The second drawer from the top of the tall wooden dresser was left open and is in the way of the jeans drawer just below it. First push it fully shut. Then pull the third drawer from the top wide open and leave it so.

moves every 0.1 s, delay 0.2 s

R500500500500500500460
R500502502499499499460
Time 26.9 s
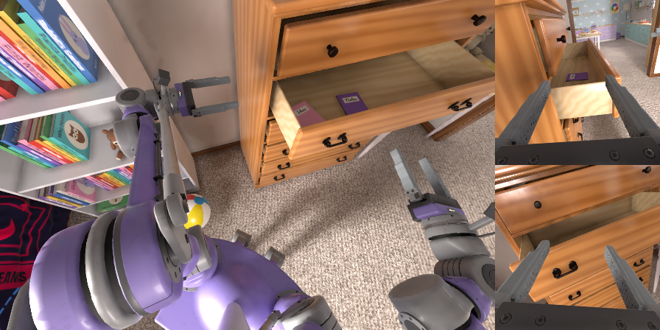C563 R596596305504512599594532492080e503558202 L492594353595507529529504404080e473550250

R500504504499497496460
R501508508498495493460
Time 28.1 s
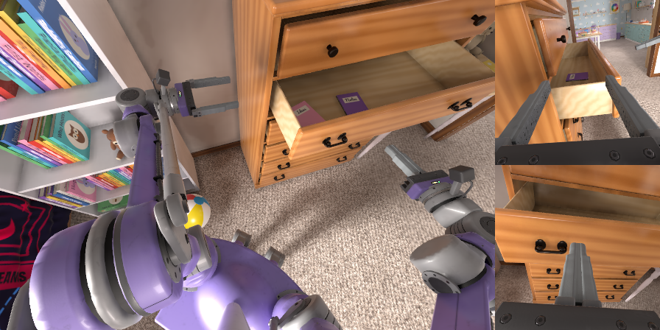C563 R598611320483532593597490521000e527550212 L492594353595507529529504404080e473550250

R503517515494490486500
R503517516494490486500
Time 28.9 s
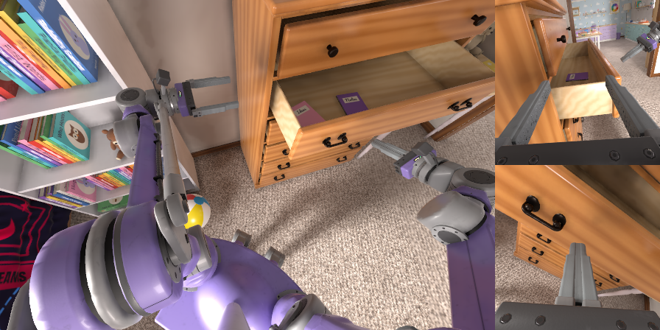C563 R600626333475556579575459552000e544549222 L492594353595507529529504404080e473550250

R505517516494490486500
R505516515494490486500
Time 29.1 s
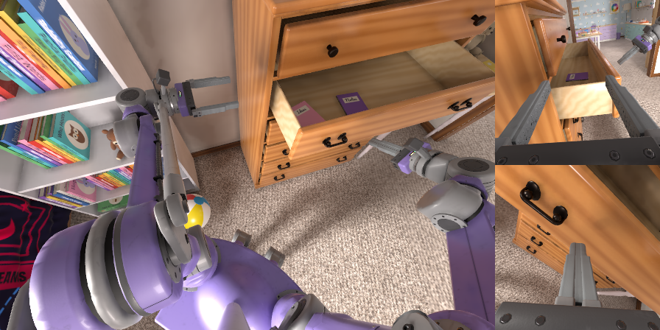C563 R601630337475562575565454560000e547550225 L492594353595507529529504404080e473550250

R505515514495491487500
R503512511496493490500
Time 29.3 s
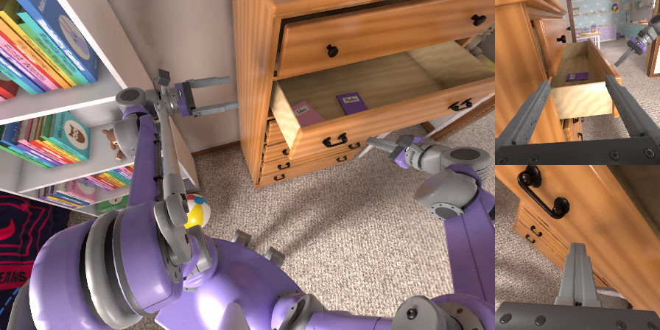C563 R602634340476567570556450567000e550551228 L492594353595507529529504404080e473550250

R502508507497495493500
R501505504498497496500
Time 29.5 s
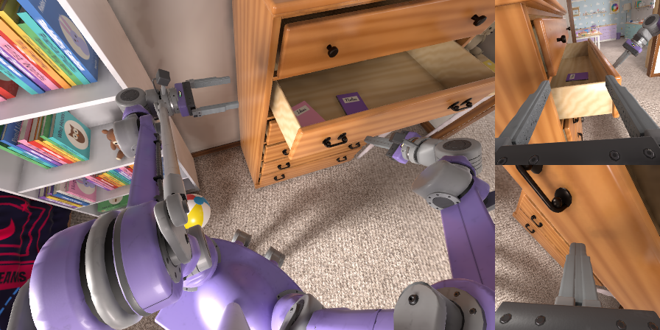C563 R603637343478572566546448572000e552552231 L492594353595507529529504404080e473550249

R501502501
R500500500500500499500
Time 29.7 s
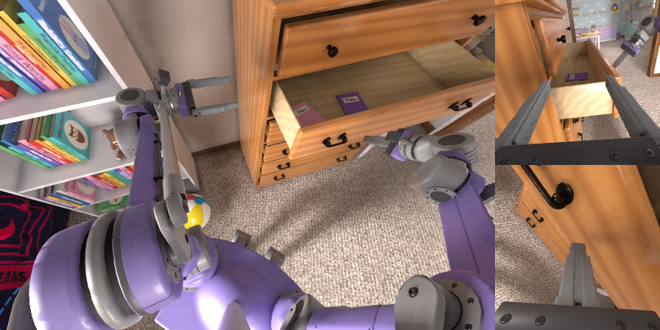C563 R604638344479574564542448574000e554552233 L492594353595507529529504404080e473550250

hold
hold
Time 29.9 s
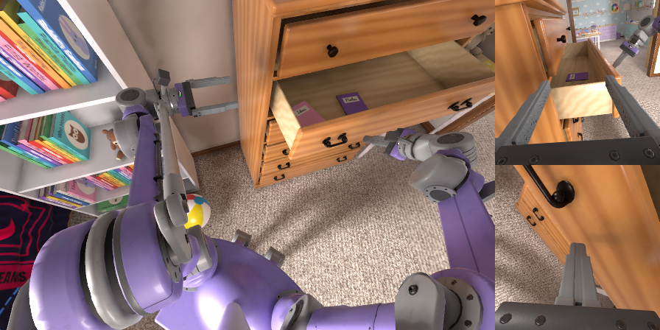C563 R604639345479574563541448575000e554553233 L492594353595507529529504404080e473550250

R499500505
R497500512
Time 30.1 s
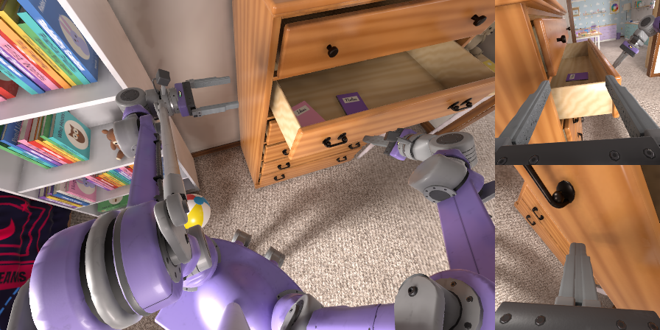C563 R604639345480575564540447575000e554552233 L492594353595507529529504404080e473550250

R494500518
R493500521
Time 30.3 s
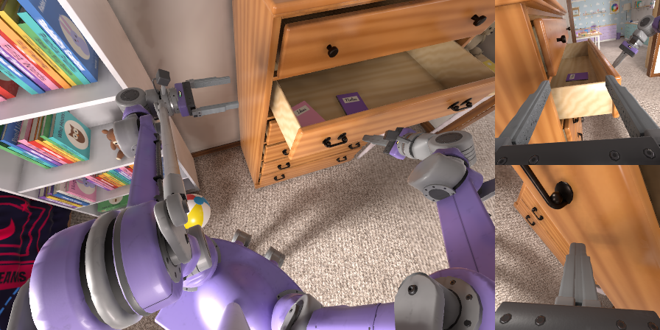C563 R603639346480574564541447575000e554553234 L492594353595507529529504404080e473550250

R492500526501500501500
R490500534503500501500
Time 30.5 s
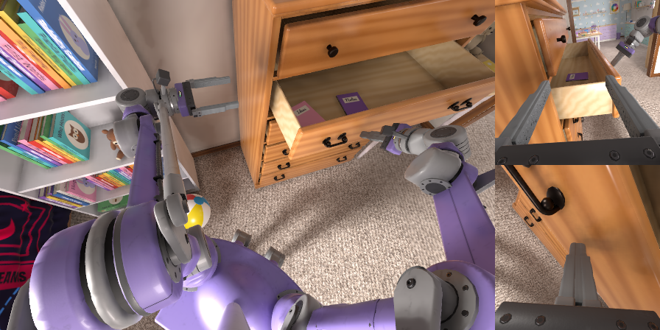C563 R602639350480575563541447575000e555553235 L492594353595507529529504404080e473550250

R488500541504500501500
R487500543504500501500
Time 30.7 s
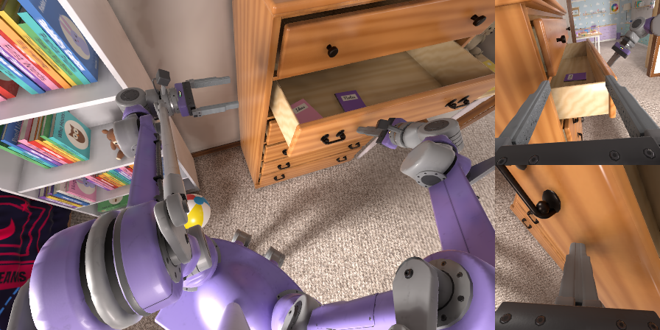C563 R600639356479574564541447574000e556554238 L492594353595507529529504404080e473550250

R487500543503501501500
R487500542503500501500
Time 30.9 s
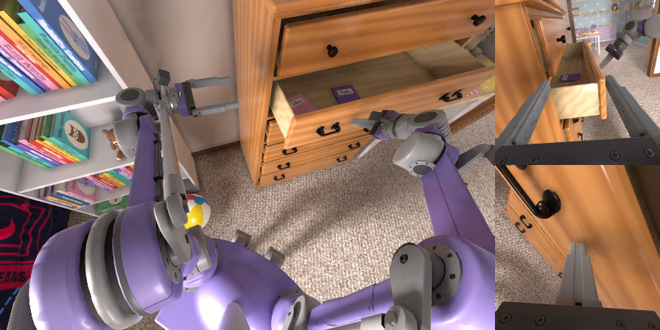C563 R597639365479572566541445573000e558556242 L492594353595507529529504404080e473550250

R487500542504500501500
R487500543504500502500
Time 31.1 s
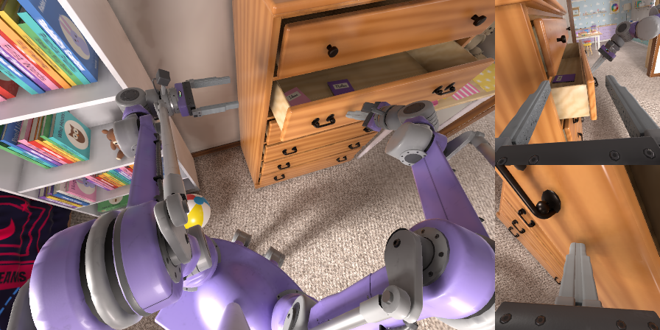C563 R594639374479571567542444572000e559558247 L492594353595507529529504404080e473550250

R488499540504500501500
R489499536503500501500
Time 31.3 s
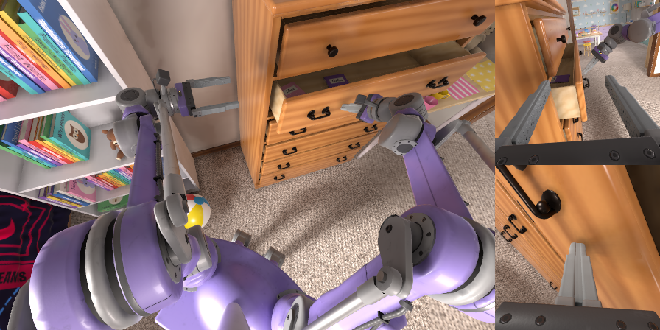C563 R591639383478569569542443570000e560561252 L492594353595507529529504404080e473550250

R491500528502500501500
R494500520502500501500
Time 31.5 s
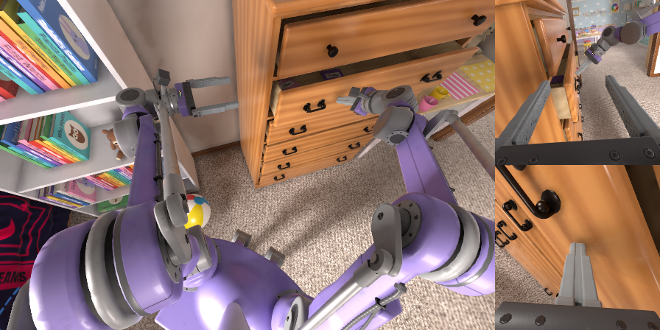C563 R589639391477567571542441569000e561564256 L492594353595507529529504404080e473550249

R495500513
R496500512501500500500
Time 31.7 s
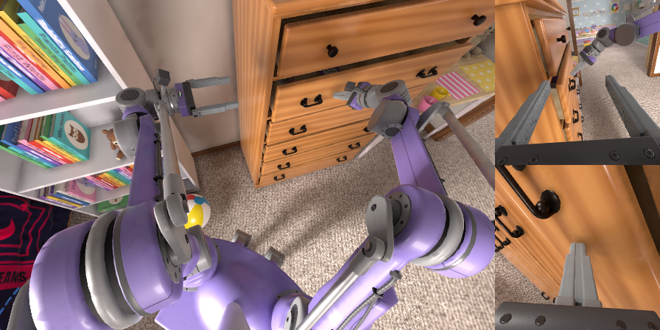C563 R587639397477566572543441568000e562567260 L492594353595507529529504404080e473550250

R497500509501500500500
R497500508
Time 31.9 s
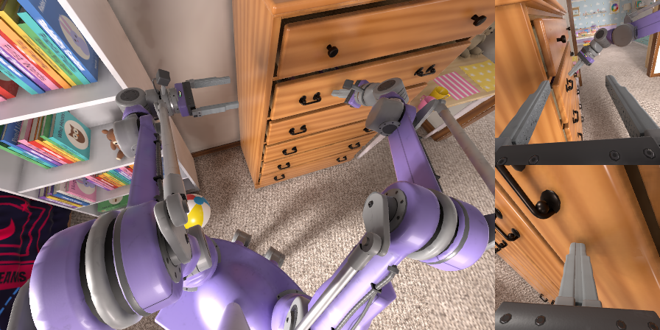C563 R586639399477565572543440568000e562568262 L492594353595507529529504404080e473550250

hold
hold
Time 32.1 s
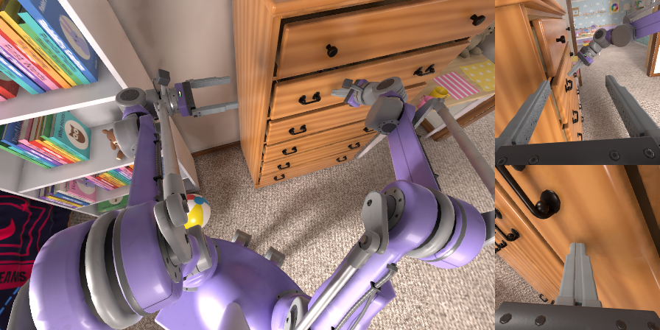C563 R586638400477565572543440568000e562569264 L492594353595507529529505404080e472550250

R497500507
R499501500502499499500
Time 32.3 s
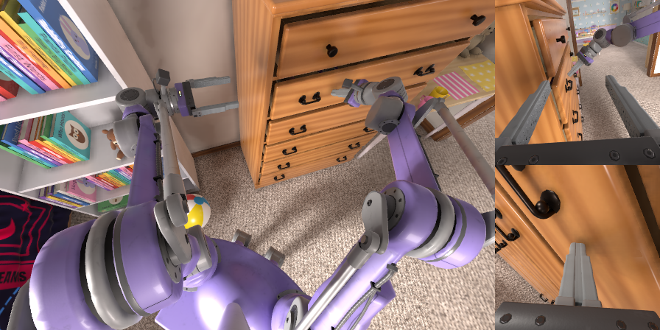C563 R586639400477566572543441568000e562569263 L492594353595507529529504404080e472550250

R500503490503498498500
R501509475503496495500
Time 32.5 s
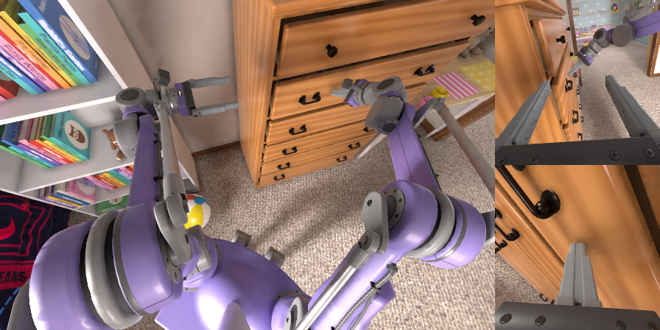C563 R586639399477565572543440568000e562569263 L492594353595507529529504404080e472550250

R502515463503493492526
R494526467503491490500
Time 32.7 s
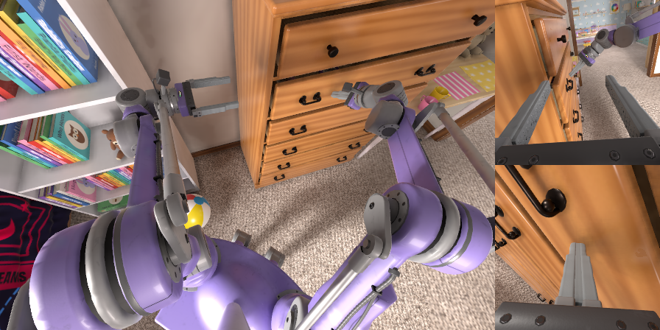C564 R586640396477565573540438568000e562567261 L492594353595507529529504404080e473550249

R485538478504489488500
R479545489504488487500
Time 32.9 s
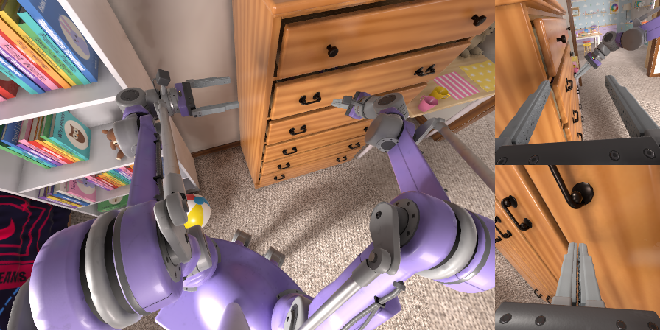C563 R587644388477564573532434568009e561564257 L492594353595507529529504404080e473550250

R477546494503489487500
R475546496503489488500
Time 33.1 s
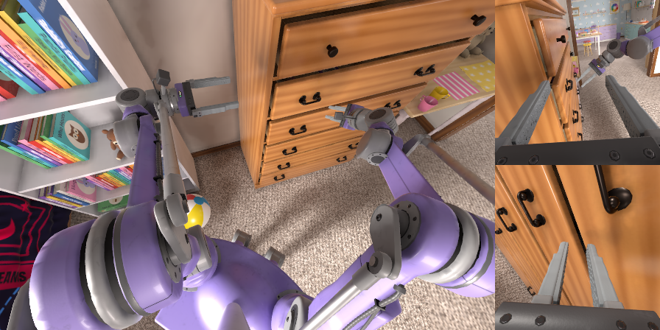C563 R583653384477564573519429568026e560564256 L492594353595507529529504404080e473550250

R475546496503489488500
R477543497503490488500
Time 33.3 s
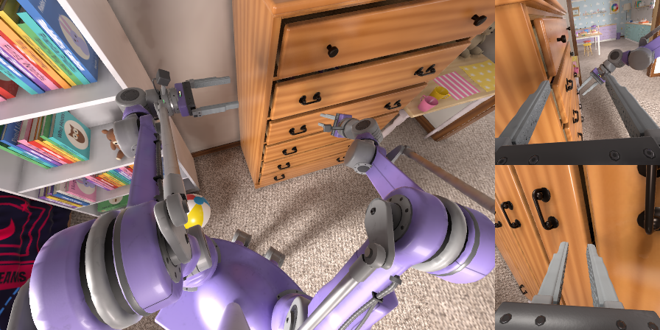C563 R577663383477564573507426567026e560565259 L492594353595507529529504404080e473550250

R479539497502491489500
R483530497502493492500
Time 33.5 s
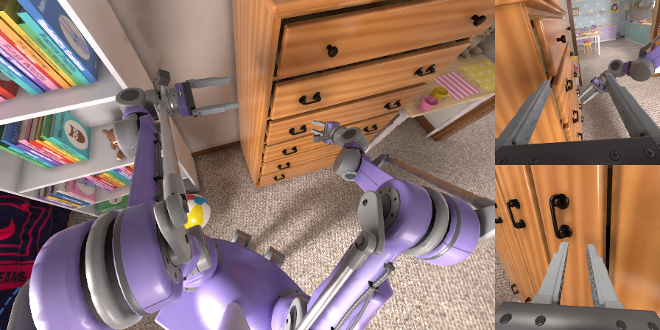C563 R572673382477564573495424565026e560569263 L492594353595507529529504404080e473550250

R490520498501495495500
R495509499
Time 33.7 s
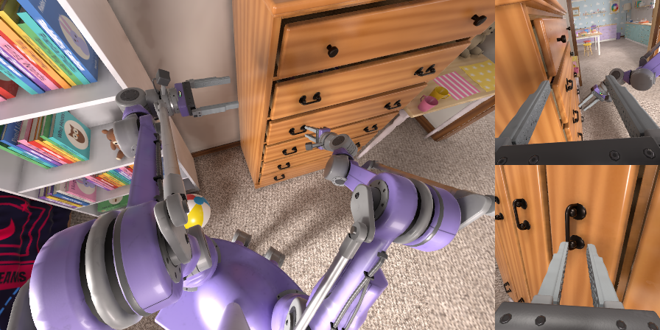C563 R568681382477564573485423562026e560572267 L492594353595507529529504404080e473550249

R498503500500499499500
hold
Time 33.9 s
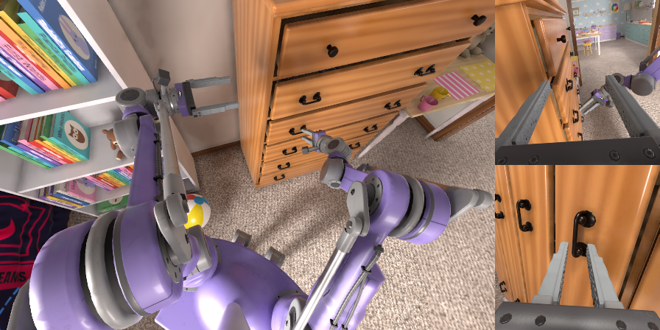C563 R566684381477564573481423561026e560574270 L492594353595507529529504404080e473550250

hold
R499504505
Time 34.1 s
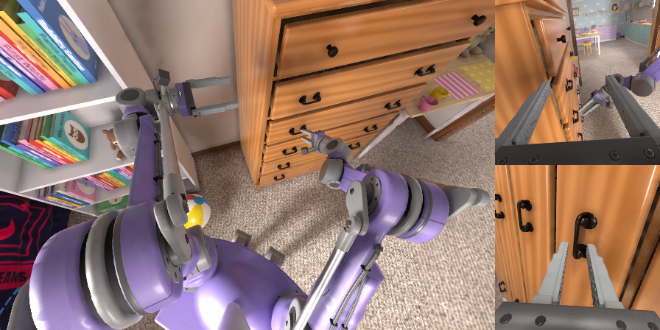C563 R566684381477564573480423561026e560575270 L492594353595507529529504404080e473550250

R497509510
R496512513
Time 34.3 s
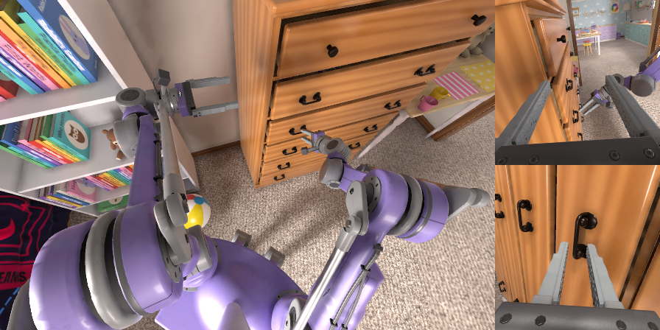C563 R566684382477564573480423561026e560575271 L492594353595507529529504404080e473550250

R496513514
R496512513
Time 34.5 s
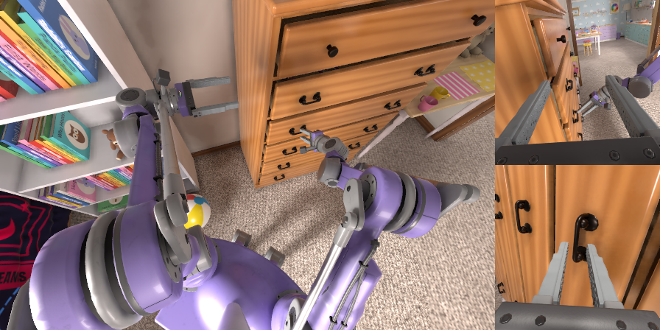C563 R565687384477564573480423561026e560576272 L492594353595507529529504404080e473550250

R496510511
R498506506
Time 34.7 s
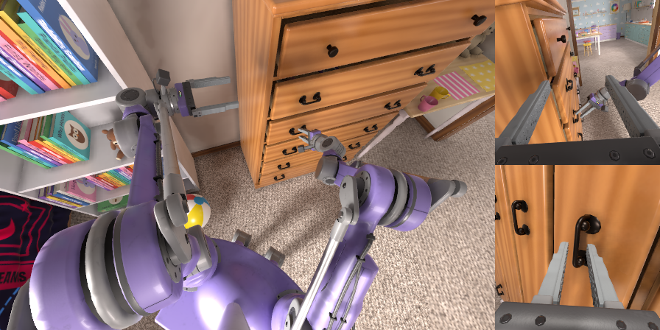C563 R564690387477564573480423561026e560579275 L492594353595507529529504404080e473550250

hold
hold
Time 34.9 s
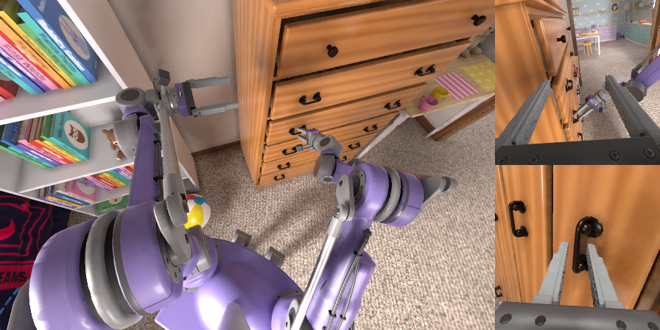C563 R563692389477564573480423561026e560582277 L492594353595507529529504404080e473550250

R500500500500500500474
R500500500
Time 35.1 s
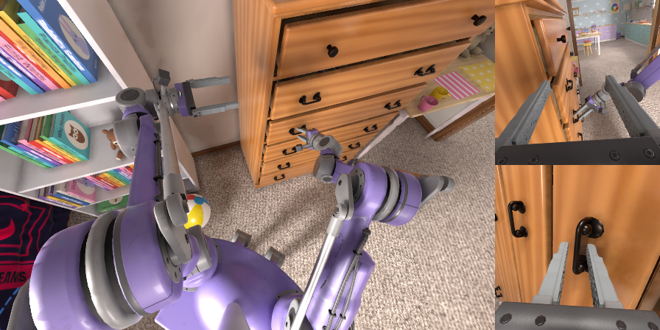C563 R563692389477564573480423561026e560582277 L492594353595507529529504404080e473550250

hold
hold
